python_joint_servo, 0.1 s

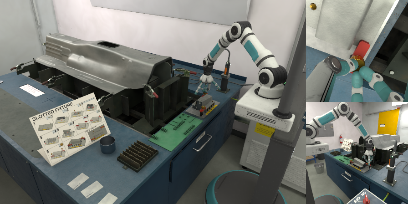R joints 28 51 92 -1 37 3, 568 -266 101, 0 -1 -100, 87 -50 0, 7, tips 0 -11 146, 113 -37 129, 7 9 146, -7 10 146, -113 -37 129. Torso joints 744. Base. Camera -166 1357 996, 54 -68 -50, -78 -62 0
arm.servo_j([0.480, 0.888, 1.609, -0.011, 0.643, 0.050])
arm.gripper.move(0.007)
arm.move_thumb(0.000, -0.011, 0.146)
arm.move_index(0.113, -0.037, 0.129)
arm.move_middle(0.007, 0.009, 0.146)
arm.move_ring(-0.007, 0.010, 0.146)
arm.move_little(-0.113, -0.037, 0.129)
torso.move(0.744)
base.move(0.000, 0.000, 0.000)

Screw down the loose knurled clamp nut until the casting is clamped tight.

arm.servo_j([0.481, 0.894, 1.611, -0.004, 0.636, 0.508])
arm.gripper.move(0.010)
arm.move_thumb(0.000, -0.013, 0.147)
arm.move_middle(0.006, 0.011, 0.147)
arm.move_ring(-0.007, 0.010, 0.147)
